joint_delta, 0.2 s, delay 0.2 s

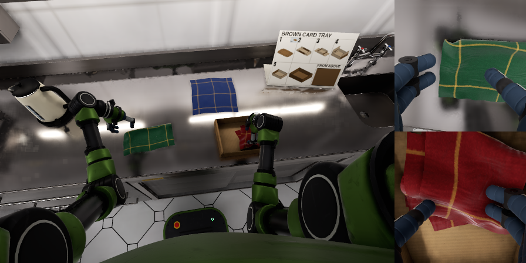R joints 20 -5 106 14 -64 159, 484 -338 34, 0 0 -100, -100 0 0, 57, tips 0 -38 145, 12 37 146, -12 36 147. L joints 15 19 86 42 -105 91, 585 281 92, 6 0 -100, 9 -100 0, 56, tips 0 37 145, 12 -35 146, -12 -36 147. Torso joints 760. Base. Camera 99 -10 847, 48 -7 -88, -15 -99 0

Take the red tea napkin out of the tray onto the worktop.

R477492501486513522501t500500500i500500500 L500500500500500500501t500500500i500500500m500499500
